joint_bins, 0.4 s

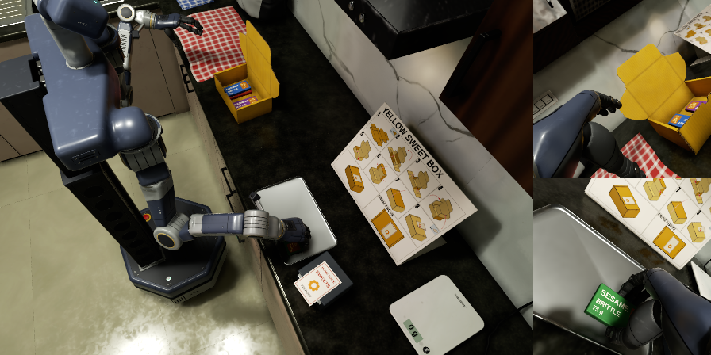R joints 92 24 -47 100 37 -83 -28, 386 -477 19, 0 0 -100, 99 -13 0, 47, tips 16 15 124, 21 77 125, 4 77 125, -12 77 122, -27 73 109. L joints 92 27 -33 108 89 -90 -49, 397 379 193, 54 -29 -79, -70 37 -61, 96, tips 15 12 123, 21 -105 124, 4 -106 126, -13 -107 122, -28 -105 102. Torso joints 598. Base. Camera 114 -841 1067, 25 48 -84, 89 -46 0

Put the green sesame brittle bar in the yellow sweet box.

126 133 130 132 130 122 133 85 128 128 128 128 128 128 128 128 128 128 128 128 128 128 128 128 128 128 128 128 128 128 255 128 128 128 128 128 128 128 128 128 128 128 128 128 128 128 128 128 128 128
